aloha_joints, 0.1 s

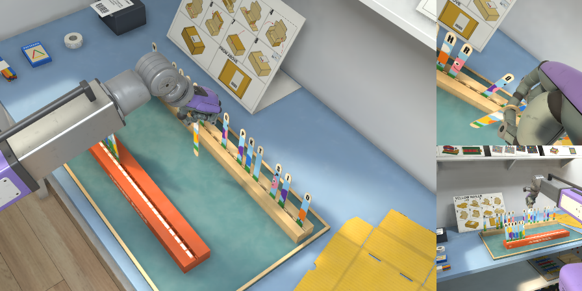R joints -12 102 171 -2 -68 4, 770 167 190, -5 -1 -100, 99 15 -5, 0, tips 17 40 103, 20 51 102, 7 32 71, -8 28 65, -17 31 57. Torso joints 523. Base. Camera 464 -601 1101, 27 58 -77, 92 -38 4
[-0.216, 1.777, 0.171, -0.038, -1.186, 0.067, 0.00, 0.017, 0.040, 0.103, 0.020, 0.051, 0.102, 0.007, 0.032, 0.071, -0.008, 0.028, 0.065, -0.017, 0.031, 0.057, 0.523, 0.000, 0.000, 0.000]

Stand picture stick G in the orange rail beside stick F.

[-0.280, 1.789, 0.127, -0.094, -1.202, 0.130, 0.00, 0.020, 0.056, 0.092, 0.023, 0.037, 0.091, 0.007, 0.032, 0.071, -0.008, 0.028, 0.063, -0.016, 0.030, 0.058, 0.523, 0.000, 0.000, 0.000]
